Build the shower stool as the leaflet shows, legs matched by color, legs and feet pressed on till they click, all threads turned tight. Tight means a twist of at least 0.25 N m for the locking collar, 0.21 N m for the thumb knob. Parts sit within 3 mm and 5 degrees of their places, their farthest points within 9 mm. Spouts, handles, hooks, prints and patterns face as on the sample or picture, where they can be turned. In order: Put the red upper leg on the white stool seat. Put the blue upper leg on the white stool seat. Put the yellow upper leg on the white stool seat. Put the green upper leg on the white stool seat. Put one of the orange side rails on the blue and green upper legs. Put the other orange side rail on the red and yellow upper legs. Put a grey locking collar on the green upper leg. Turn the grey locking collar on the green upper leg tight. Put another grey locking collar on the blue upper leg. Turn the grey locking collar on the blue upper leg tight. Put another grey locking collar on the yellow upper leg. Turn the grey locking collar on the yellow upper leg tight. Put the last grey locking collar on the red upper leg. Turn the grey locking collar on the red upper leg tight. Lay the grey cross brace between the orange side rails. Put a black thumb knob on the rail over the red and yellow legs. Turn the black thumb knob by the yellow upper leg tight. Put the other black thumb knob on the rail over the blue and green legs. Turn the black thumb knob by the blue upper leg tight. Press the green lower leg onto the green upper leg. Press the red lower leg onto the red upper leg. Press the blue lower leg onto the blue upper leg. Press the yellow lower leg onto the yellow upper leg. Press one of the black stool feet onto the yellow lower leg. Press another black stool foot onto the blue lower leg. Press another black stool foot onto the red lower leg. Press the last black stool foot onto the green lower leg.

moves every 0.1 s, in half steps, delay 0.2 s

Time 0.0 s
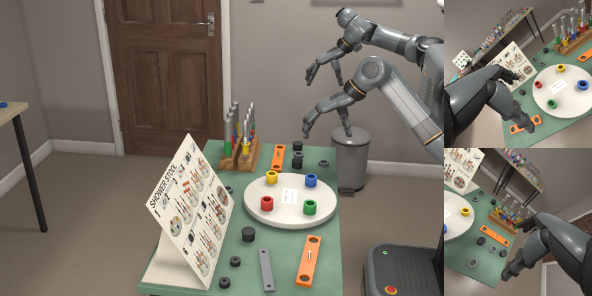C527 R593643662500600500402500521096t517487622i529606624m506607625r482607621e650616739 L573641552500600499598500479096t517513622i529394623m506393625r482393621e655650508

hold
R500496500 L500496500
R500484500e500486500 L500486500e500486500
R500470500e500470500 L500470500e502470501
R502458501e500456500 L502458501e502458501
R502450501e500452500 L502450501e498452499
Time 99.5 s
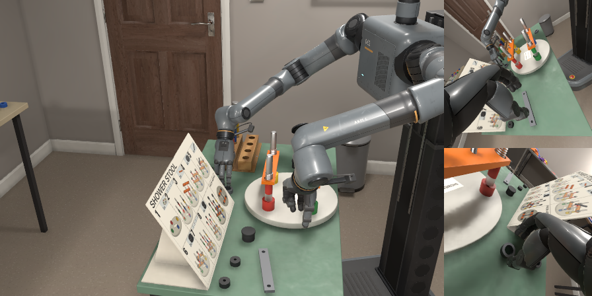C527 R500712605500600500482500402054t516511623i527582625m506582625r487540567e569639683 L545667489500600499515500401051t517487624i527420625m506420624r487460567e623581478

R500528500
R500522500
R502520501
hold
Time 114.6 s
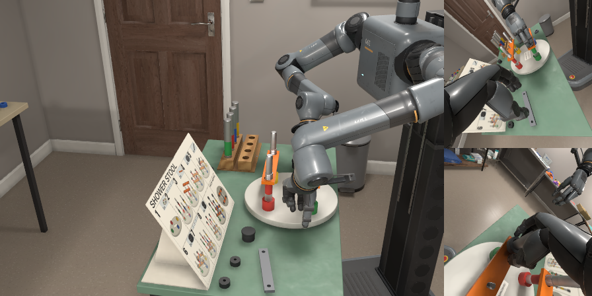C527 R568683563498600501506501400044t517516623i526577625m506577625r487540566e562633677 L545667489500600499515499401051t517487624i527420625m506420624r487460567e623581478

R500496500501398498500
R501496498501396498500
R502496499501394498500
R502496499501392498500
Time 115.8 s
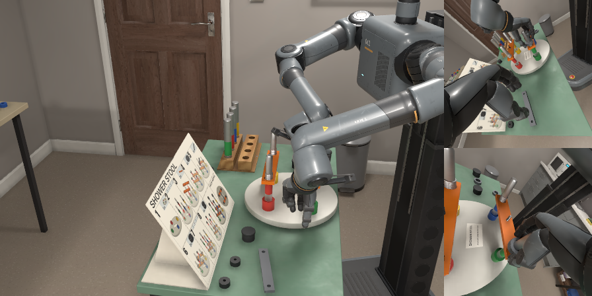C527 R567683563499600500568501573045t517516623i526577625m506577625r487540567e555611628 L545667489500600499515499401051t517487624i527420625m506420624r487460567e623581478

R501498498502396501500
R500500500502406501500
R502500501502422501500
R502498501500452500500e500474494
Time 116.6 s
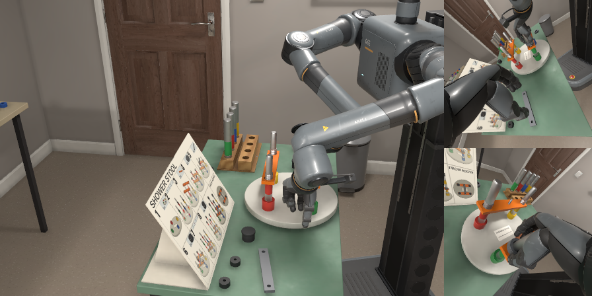C527 R567683563499600501466499594045t517516623i526577625m506577625r487540567e558598617 L545667489500600500515500401051t517487624i527420625m506420624r487460567e623581478

Re498514506
Re496530513
Re497540516
hold
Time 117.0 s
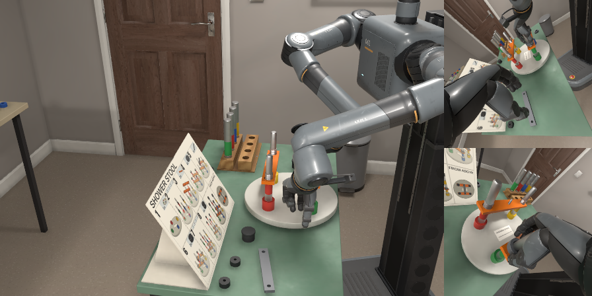C527 R567682563499600501467499594045t517516623i526577625m506577625r487540567e558599617 L545667489500600500515500401051t517487624i527420625m506420624r487460567e623581478

hold
hold
hold
R500500500t500503500i500497500m500497500
R500500500500504500500t500508500i499492500m500491500
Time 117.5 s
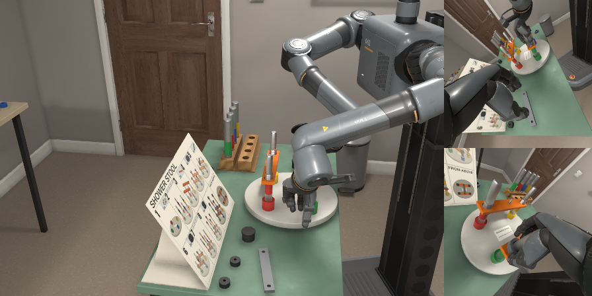C527 R567682563499600501467499594045t517516623i526577625m506577625r487540567e558604619 L545667489500600500515500401051t517487624i527420625m506420624r487460567e623581478

R500502500500510500500t500504500i500498500m500498499
R502502501500516500500t502518496i499492498m500492497r500500498
R502502501498524499500t503532490i499485496m500485494r500500497
R500502500498544499500t505542482i498479494m500479492r500500497
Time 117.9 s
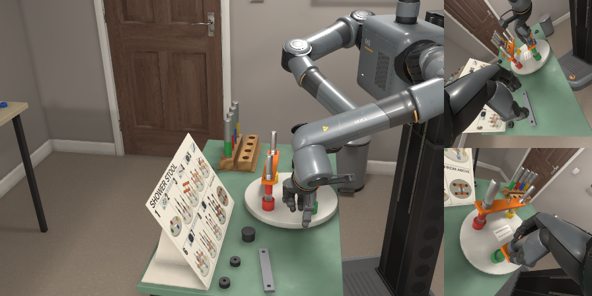C527 R567683563499600501472499596034t517522623i526572625m506573624r487540566e558604619 L545667489500600500515500401051t517487624i527420625m506420624r487460567e623581478

R501500502500564500500t505540483r500500497
R501502504500582500500t506541482i498479494m500477492r500500497
R503502505498596499500t506540482r500500497
R503502503498600499500t505537484i499482494m500480492r500500497
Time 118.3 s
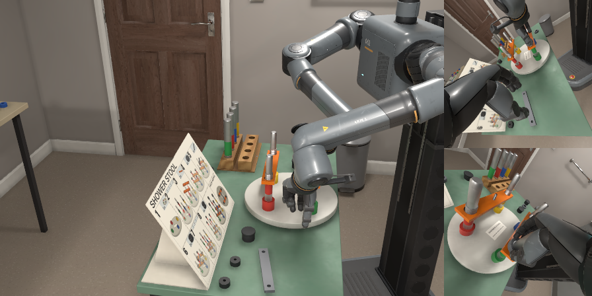C527 R567683563499600500510500600028t516525623i526569624m506571624r487540562e558608620 L545667489500600500515500401051t517487624i527420625m506420624r487460567e623581478

R503502503498602499500t504533487i499484495m500483493
R504502501498602499500t504530490i499487496m500485495r500501497
R504502501498602499500t504527491i499488497m500486495
R504502501498602499500t503525492i499489497m500487496
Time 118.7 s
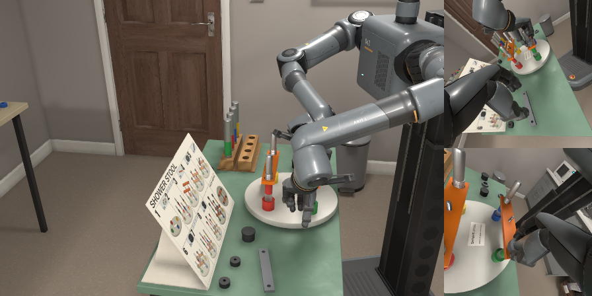C527 R567683563498600500575501566028t516525623i525568624m506571624r487540559e556614627 L545667489500600500515500401051t517487624i527420625m506420624r487460567e623581478

R502502501498602499500t502524492i499490497m500488496r500501499
R502502501498602501500t502523493
R502502499498602501500i499490498r500501499
R501502498498602501500t502524493
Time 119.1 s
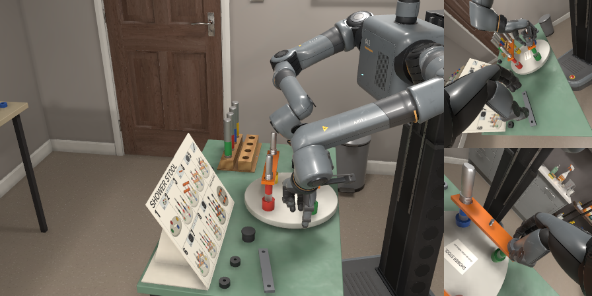C527 R568683564499600501600501495029t517524623i526569624m506571624r487542557e553620644 L545667489500600500515500401051t517487624i527420625m506420624r487460567e623581478

R501502498498602501500t502526492i499489497m500487496r500501500
R499502498498602501500
R499502498498602501500
R499504498498602501500
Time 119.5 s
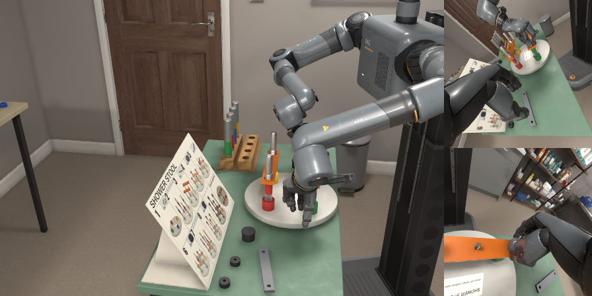C527 R569683563499600501569502427029t517524623i526569624m506571624r486543556e554624664 L546667489500600500515500401051t517487624i527420625m506420624r487460567e623581478

R499504498498602501500t502527491i499488497
R499502498499602502500m500486495
R497502497499602502500
R496504499499602504500
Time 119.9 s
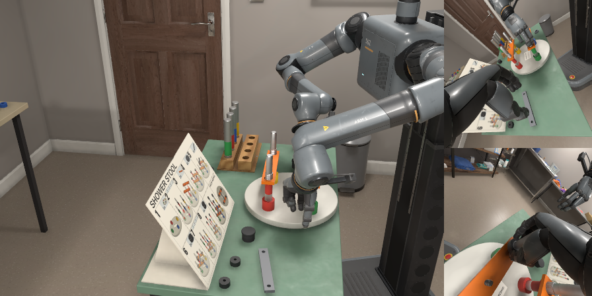C527 R569683563500600501499501400029t516525623i526569624m506571624r486543556e562634676 L546667489500600500515500401051t517487624i527420625m506420624r487460567e623581478

R496504499499604504500
R496502499501604502500
R496502501501600502500
R496504501501590502500
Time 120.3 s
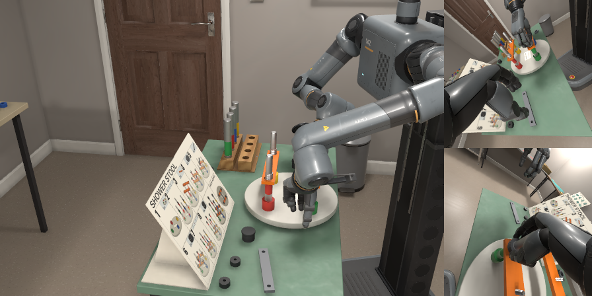C527 R569683562500600500430500429029t516524623i526569624m506571624r486543556e578652671 L546667489500600500515500401051t517487624i527420625m506420624r487460567e623581478

R495502503501574502500
R497502503501542502500
R497502503501514502500
hold
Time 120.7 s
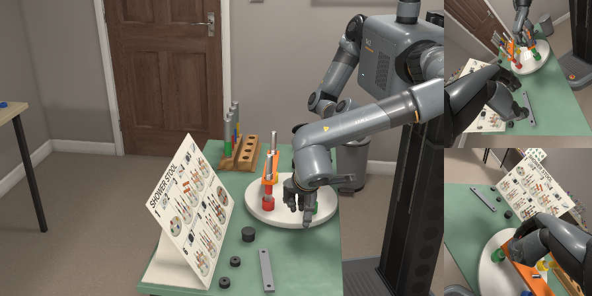C527 R568683562499600500402499481029t516524623i526569624m506571624r486543556e590661655 L546667489500600500515500401051t517487624i527420625m506420624r487460567e623581478

hold
R499500502500500500500t502520495i499491498m500490497
R497500503t501507498i500497499m500496499
Rt500499500i500501500m500501500
R499498504502494501500t500499500
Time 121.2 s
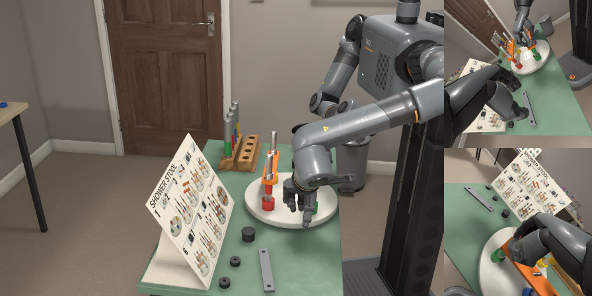C527 R568683562499600499401499484029t516524623i526569624m506571624r486543556e592661653 L546667489500600500515500401051t517487624i527420625m506420624r487460567e623581478

R499498504502468501500t500499500i500502500m500502500
R499500502502438501500t499499500i500502500m500502500
R499500502502414501500t499494500i501506500m500506500r500499502e446468575
R499498504502400501500t499494500i500505500m500504500r500499505
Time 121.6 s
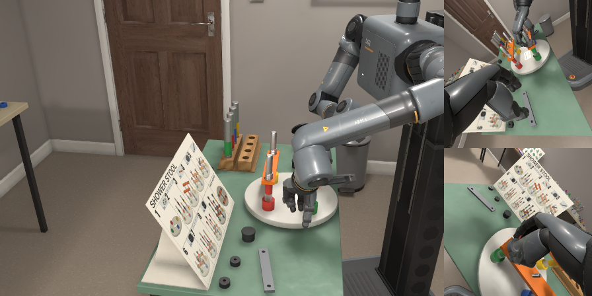C527 R568683562499600500403499475034t517521623i526571624m506572624r486543556e590661656 L545667489500600500515500401051t517487624i527420625m506420624r487460567e623581478

R501498502501394498500r500499505
R502498501501392498500t500499500r500499505e431428563
R502496501500392500500i500501500r500499505
R499496502500394500500t501501500r500499504
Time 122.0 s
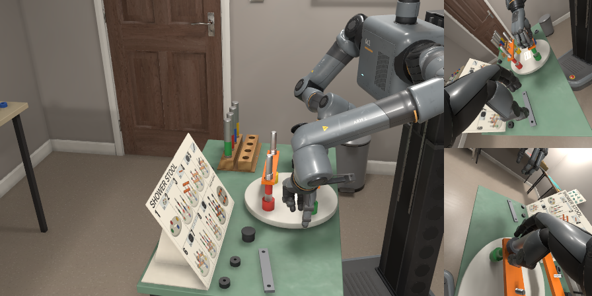C527 R568683562499600501441500419045t516515623i526576624m506577624r487542561e578652671 L545667489500600500515500401051t517487624i527420625m506420624r487460567e623581478

R499496502499394498500r500499503
R499496502501394498500e429406472
R498496501501394498500
R500496500501392498500e463454430
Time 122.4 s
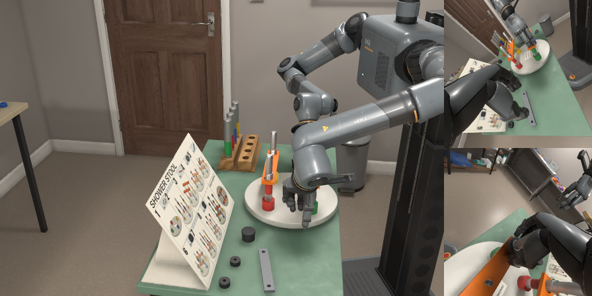C527 R569684563498600501516501401045t517516623i526577624m506577624r487540566e562633676 L545667489500600499515499401051t517487624i527420625m506420624r487460567e623581478

R501494498501392498500
R502494499501394496500
R501496498501394496500
R501496498501392498500
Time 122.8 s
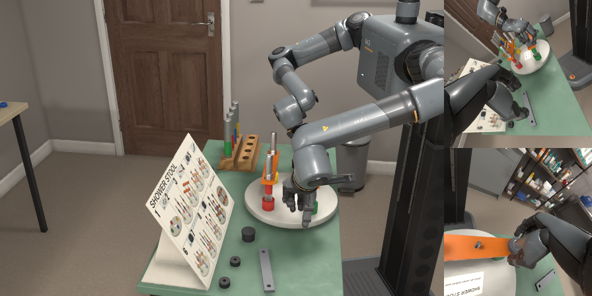C527 R568683563498600501581502442045t517516623i526577624m506577624r487540567e553622662 L545667489500600499515499401051t517487624i527420625m506420624r487460567e623581478

R501496498500392500500
R501498498500392500500
R501498498502392501500e513458408
R501498498502392501500e511430409
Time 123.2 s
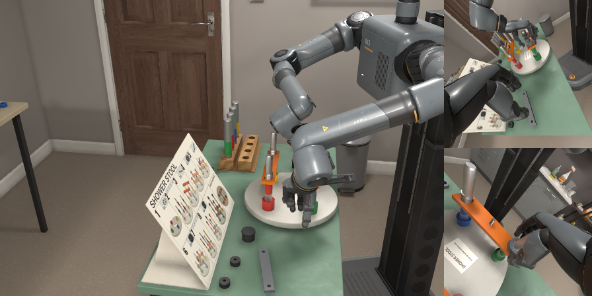C527 R568683563499600500599501516045t517516623i526577624m506577624r487540567e553619642 L545667489500600499515499401051t517487624i527420625m506420624r487460567e623581478

R499498498502394501500e515436423
R501498498502396501500
R501498498502396501500
R500498500502398501500
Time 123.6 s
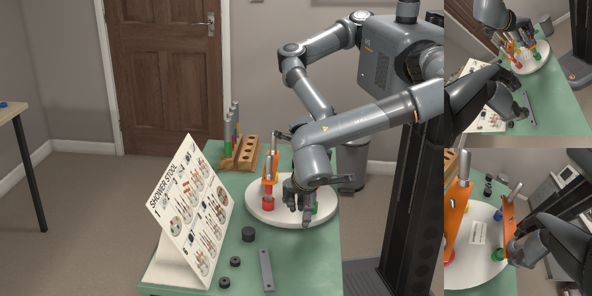C527 R567683563499600500557501582045t517516623i526577624m506577624r487540567e556608624 L545667489500600500515500401051t517487624i527420625m506420624r487460567e623581478

R500498500502408501500
R502500499500426500500
R502500499500458500500
R500500500500486500500
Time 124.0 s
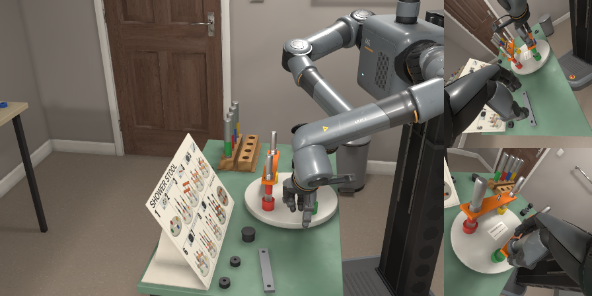C527 R567683563499600500486499599045t517516623i526577624m506577624r487540567e558604618 L545667489500600500515500401051t517487624i527420625m506420624r487460567e623581478

hold
hold
Rt500503500i500498500m500497500
R502502501500506500500t500508500i499492500m500492500
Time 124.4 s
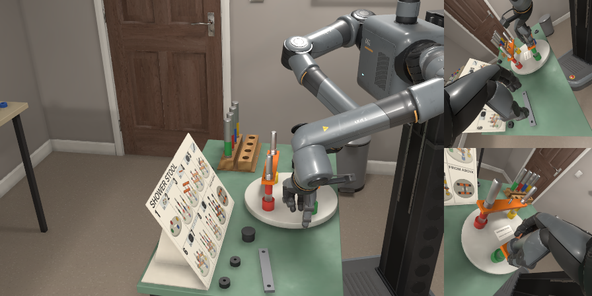C527 R567683563499600500467499594045t517516623i526577624m506577624r487540567e558602618 L545667489500600500515500401051t517487624i527420625m506420624r487460567e623581478

R502504501500510500500t500504500i500499500m500499500
R500504500500516500500t501518497i499492499m500493498r500500498
R499502502500524500500t503532490i499485497m500486495r500500497
R499502502500544500500t505542482i498478494m500479492r500500497
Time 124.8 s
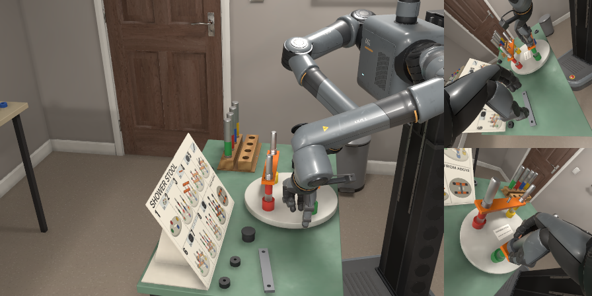C527 R568683563499600500472499596035t517521623i526573624m506573624r487540567e558603618 L545667489500600500515500401051t517487624i527420625m506420624r487460567e623581478

R499502504500564500500m500479492r500500497
R500502506498582499500t506542481i498478493m500477491r500500497
R502502507498596499500t506540482i498479494m500478492r500500497
R503502505498600499500t506537485i499482495m500480493r500500497
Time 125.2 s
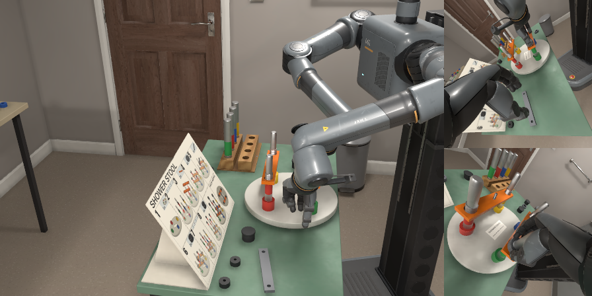C527 R567684563499600500510500600028t516525623i526569624m506571624r487540563e559606619 L545667489500600500515500401051t517487624i527420625m506420624r487460567e623581478

R505504506498602499500t505534487i499485496m500483494r500500497
R505502506498602499500t504530489i499487496m500485495
R505502504498602499500t504526492i499489497m500487496r500501498
R505502504498602499500t504524493i499491498m500488497
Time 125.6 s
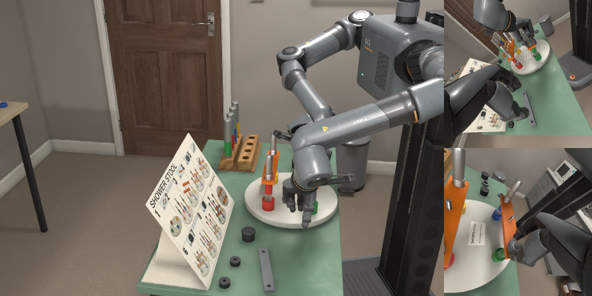C527 R567684563498600500575501566029t516524623i526569624m506570624r487540559e556612627 L545667489500600500515500401051t517487624i527420625m506420624r487460567e623581478

R506502502498602499500t504522494m500489497r500501499
R504502501498602499500t503521494i499492498m500490497r500501499
R504502501498604499500r500502499
R504502501498604499500t503522494
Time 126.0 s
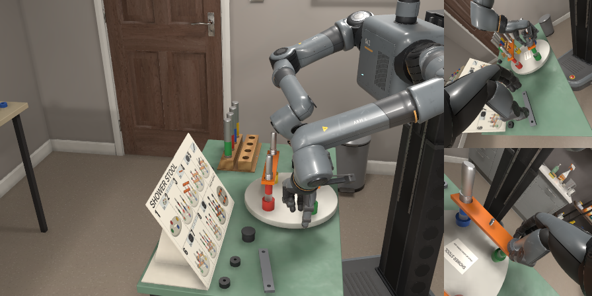C527 R568684564498600501600502495029t517524623i526569624m506570624r487541557e552618644 L545667489500600500515500401051t517487624i527420625m506420624r487460567e623581478

R504500501498602501500t503525492i499490497m500489496
R502502499498600501500t503526492i499489497m500488496
R502502499498602501500t504527491m500487495
R502502499498602501500t504529490i499488497m500486495
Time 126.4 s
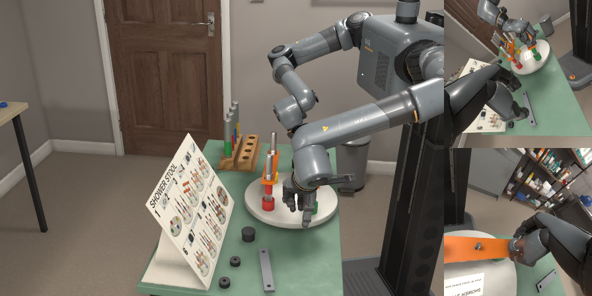C527 R569684563499600501568502427029t516524623i526569624m506571624r486543556e553621664 L545667489500600500515500401051t517487624i527420625m506420624r487460567e623581478

R502502499498602501500t504530490i499487497
R502502499498602501500
R501502496497602503500
R501504496499602504500t504528490
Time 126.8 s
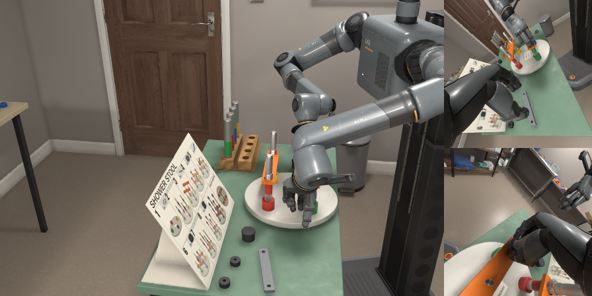C527 R569684563500600501499501400029t516525623i526569624m506571624r486543556e560631676 L545667489500600500515500401051t517487624i527420625m506420624r487460567e623581478

R499502498499604504500t504527491i499488497
R499502498499602502500
R499502498499600502500t504526492i499489497m500487496
R498502499501590502500
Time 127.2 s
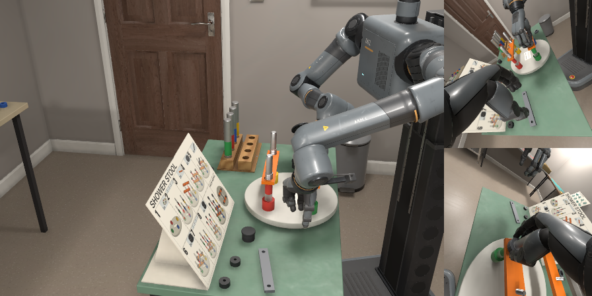C527 R569684562500600500429500429029t517525623i526569624m506571624r486543556e575650671 L546667489500600499515500401051t517487624i527420625m506420624r487460567e623581478

R498500499501574502500t504525492
R498500499501544502500
hold
R499500502
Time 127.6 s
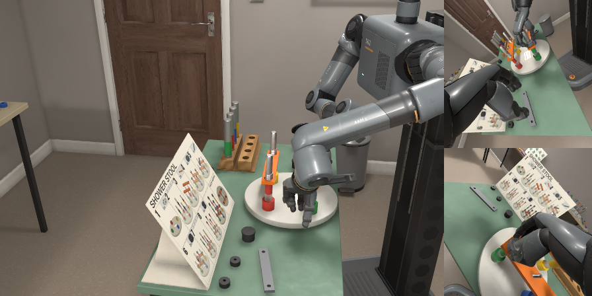C527 R569684562500600500402500482029t517525623i526569624m506571624r486543556e588660655 L546667489500600500515500401051t517487624i527420625m506420624r487460567e623581478

hold
R500500500500500500500t502519495i499492498m500490497
Rt500507499i500497499m500497499
R499498502t500499500i500501500m500501500
Rt500499500i500501500m500501500
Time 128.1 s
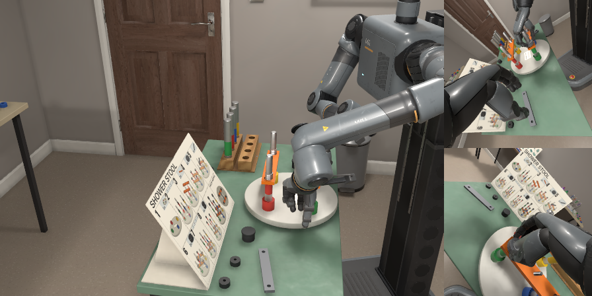C527 R569684562499600500401499484030t517524623i526570624m506571625r486543556e589660653 L545667489500600500515500401051t517487624i527420625m506420624r487460567e623581478

R500498500499494502500t500499500i500501500m500502500
R500498500499470502500t500498500i500502500m500502500
R499498502500440500500t500494500i501506500m500505500r500499502
R501498502501416498500t500493500i500505500r500499505e448466576
R501498502501400498500t499495500m500502500r500499505
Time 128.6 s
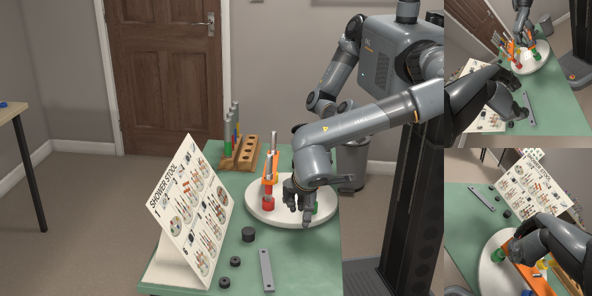C527 R569683562499600500403499475035t517521624i526572624m506574625r486543556e588659656 L545667489500600500515500401051t517487624i527420625m506420624r487460567e623581478

R501498502500396500500t500499500r500499505
R501498502500394500500t500501500r500499505e433426561
R502498501501394498500t500501500r500499504
R501498502501394498500r500499503
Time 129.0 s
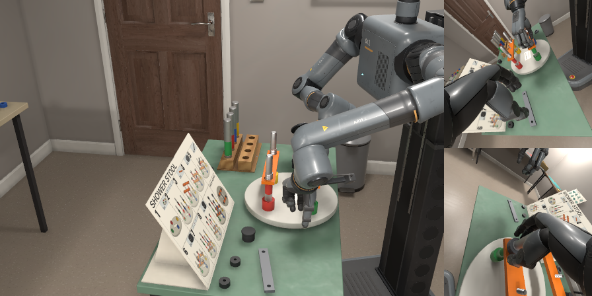C527 R569684562499600501441500419045t517515624i526577624m506577625r487542562e576650671 L545667489500600500515500401051t517487624i527420625m506420624r487460567e623581478

R499496502501394498500
R498496501501394498500
R498498501501396496500e449424449
R499498502501396496500
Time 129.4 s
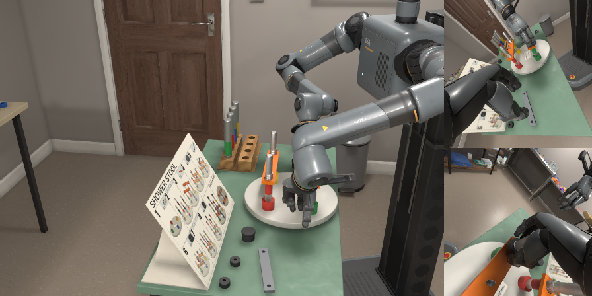C527 R569684563498600501516502401044t517516624i526577624m506577625r487540566e560630675 L545667489500600499515499401051t517487624i527420625m506420624r487460567e623580478

R502496501501394496500
R500496500501392498500
R501496498501394498500
R501498498502394499500
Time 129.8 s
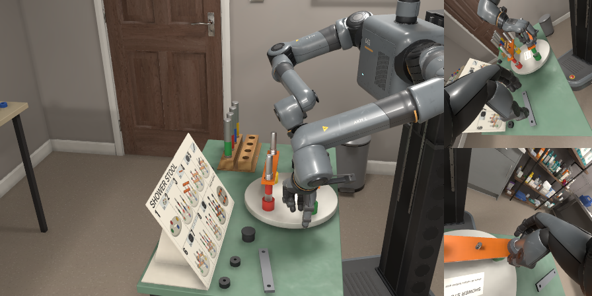C527 R569684564498600501581502441044t517516624i526577624m506577625r487540566e552619662 L545667489500600499515499401051t517487624i527420625m506420624r487460567e623580478

R500498500502394499500
R500498500502392499500
R499498498502394501500e519476412
R499498498502394501500e517456417
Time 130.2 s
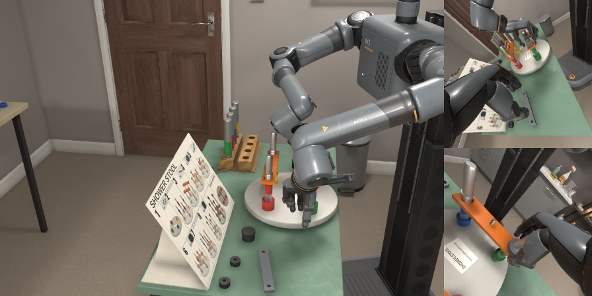C527 R568683564499600500599501516044t517516624i526577624m506577625r487540566e553617642 L545667489500600499515499401051t517487624i527420625m506420624r487460567e623580478

R501498496502394501500e516438419
R501500496502394501500e518442434
R499500498502396501500
R501498498502398501500
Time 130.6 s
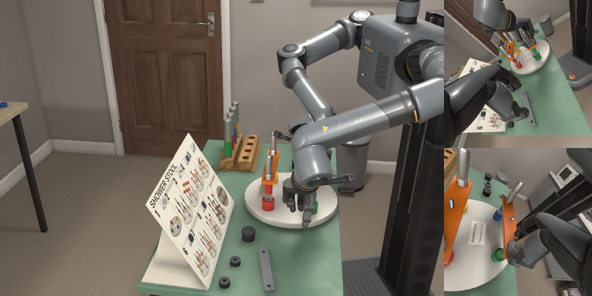C527 R568683563499600499557501582044t517516624i526577624m506577625r487540566e556608624 L545667489500600499515499401051t517487624i527420625m506420624r487460567e623581478

R501498498501410502500
R501500498499426502500
R500500500500456500500
hold
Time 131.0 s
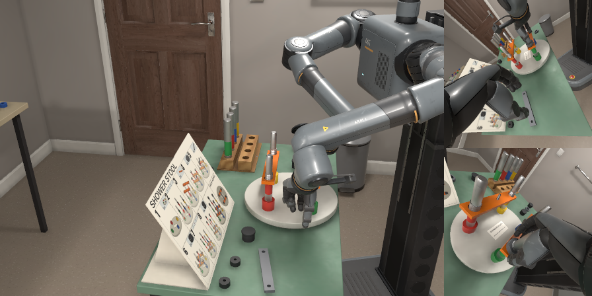C527 R567683563499600500486500599044t517516624i526577624m506577625r487540566e559602617 L545667489500600500515500401051t517487624i527420625m506420624r487460567e623581478

hold
Rt500503500i500498500m500497500
R502504501500506500500t500509500i499492500m500491500
R502506501500510500500t500504499i500498500m500498499
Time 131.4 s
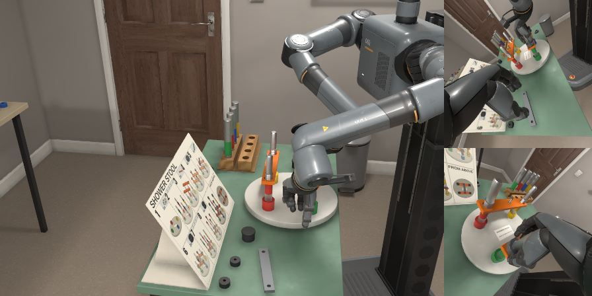C527 R567683563499600500467499594044t517516624i526577624m506577625r487540566e558600617 L545667489500600500515500401051t517487624i527420625m506420624r487460567e623581478

R502506501500516500500t501518496i499491498m500492497r500500498
R499504502500524500500t503533489i499485496m500485494r500500497
R499502504500544500500t505542482i498479494m500479492r500500497
R501502504498564499500r500500497
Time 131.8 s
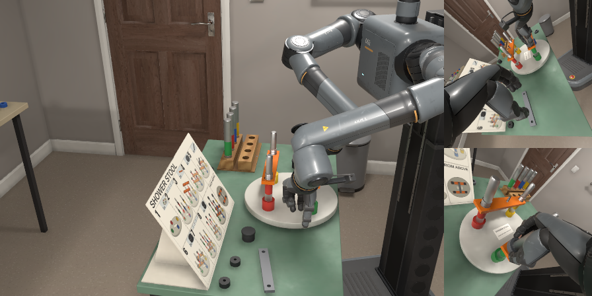C527 R568684563499600500474499597033t517523623i526572624m506572624r487540566e559602617 L545667489500600500515500401051t517487624i527420625m506420624r487460567e623581478

R501502504498582499500t506541482i498479494m500478492r500500497
R502502507500596500500r500500497
R505502506500602500500t506539483i498481494m500480492r500500497
R505502506498604499500t506536486i499484495m500483494
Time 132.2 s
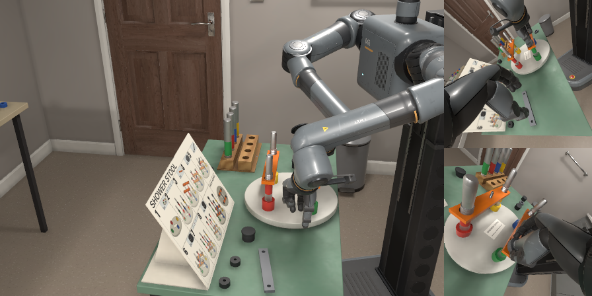C527 R567684563499600500518500598029t516525623i526569624m506571624r487540562e558606619 L545667489500600500515500401051t517487624i527420625m506420624r487460567e623581478

R505502506498602499500t505532489i499487496m500485495r500501498
R505502504498602499500t505529491i499488497m500486496r500501498
R507502504498604499500t504527491i499489497m500487496
R505502504498604499500t504526492i499490497m500488496r500501499
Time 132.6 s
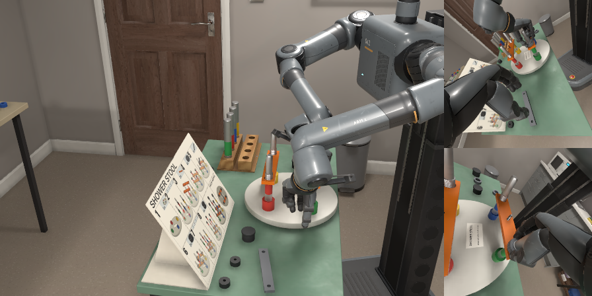C527 R567684563498600500581501558029t516524623i526569624m506570624r487541559e554612630 L545667489500600500515500401051t517487624i527420625m506420624r487460567e623581478

R506502502498604499500t504525493i499491498m500490497
R506502502498602499500t504524493r500501499
R506502502498602499500i499492498r500501499
R504502499498604501500i499491498
